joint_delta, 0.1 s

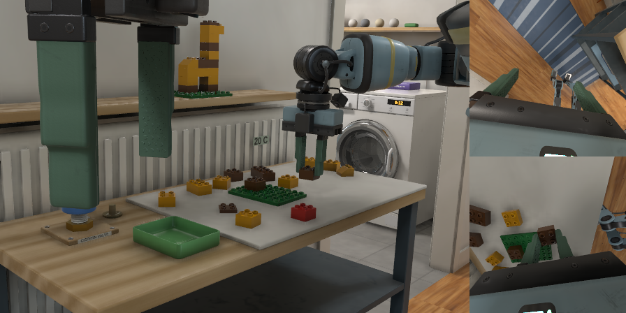R joints 130 93 -101 119 -91 89 -40, 375 -483 866, 0 0 -100, -91 42 0, 30. L joints -5 127 49 107 120 -87 42, 464 316 1042, 0 0 -100, 0 -100 0, 110. Torso joints 353. Base. Camera 354 602 1103, 16 -97 -20, -99 -16 3

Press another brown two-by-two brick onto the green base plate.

R484422505461507484581471 B500500500
